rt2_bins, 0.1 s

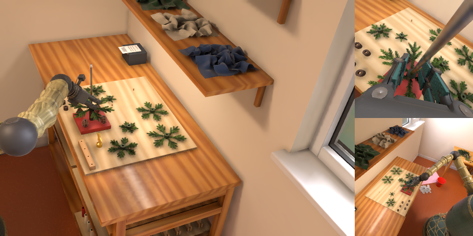R 732 102 951, 54 45 -71, 64 -77 0, 34. Camera 699 -1456 2084, 21 77 -61, 98 -18 12

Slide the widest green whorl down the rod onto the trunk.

0 128 128 128 128 128 128 169
